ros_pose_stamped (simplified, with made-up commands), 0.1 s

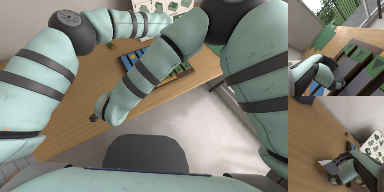R 354 125 821, 0 0 -100, 97 24 0, 29, tips 13 19 104, 20 61 105, 6 61 105. L 613 -121 837, -3 5 -100, -48 87 5, 33, tips 13 -16 104, 20 -62 105, 5 -62 105. Base. Camera 193 4 1239, 41 3 -91, 5 -100 -1
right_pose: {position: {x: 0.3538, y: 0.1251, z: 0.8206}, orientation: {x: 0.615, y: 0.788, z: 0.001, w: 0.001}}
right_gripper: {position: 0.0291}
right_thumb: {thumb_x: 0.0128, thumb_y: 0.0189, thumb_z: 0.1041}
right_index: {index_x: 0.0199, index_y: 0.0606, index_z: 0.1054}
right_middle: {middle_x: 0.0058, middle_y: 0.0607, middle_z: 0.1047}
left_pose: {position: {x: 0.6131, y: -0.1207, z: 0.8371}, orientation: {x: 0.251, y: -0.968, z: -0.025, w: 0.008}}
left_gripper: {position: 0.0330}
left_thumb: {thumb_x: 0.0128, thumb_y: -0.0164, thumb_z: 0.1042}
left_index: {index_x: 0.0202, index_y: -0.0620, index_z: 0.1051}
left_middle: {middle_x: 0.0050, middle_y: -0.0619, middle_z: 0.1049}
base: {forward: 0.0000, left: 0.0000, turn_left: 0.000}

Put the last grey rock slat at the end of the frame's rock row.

right_pose: {position: {x: 0.3537, y: 0.1252, z: 0.8204}, orientation: {x: 0.615, y: 0.788, z: 0.001, w: 0.001}}
right_gripper: {position: 0.0145}
right_thumb: {thumb_x: 0.0142, thumb_y: 0.0331, thumb_z: 0.1008}
right_index: {index_x: 0.0190, index_y: 0.0528, index_z: 0.1040}
right_middle: {middle_x: 0.0055, middle_y: 0.0533, middle_z: 0.1027}
left_pose: {position: {x: 0.6128, y: -0.1203, z: 0.8366}, orientation: {x: 0.251, y: -0.968, z: -0.010, w: 0.002}}
left_gripper: {position: 0.0179}
left_thumb: {thumb_x: 0.0133, thumb_y: -0.0244, thumb_z: 0.1032}
left_index: {index_x: 0.0202, index_y: -0.0580, index_z: 0.1046}
left_middle: {middle_x: 0.0050, middle_y: -0.0579, middle_z: 0.1044}
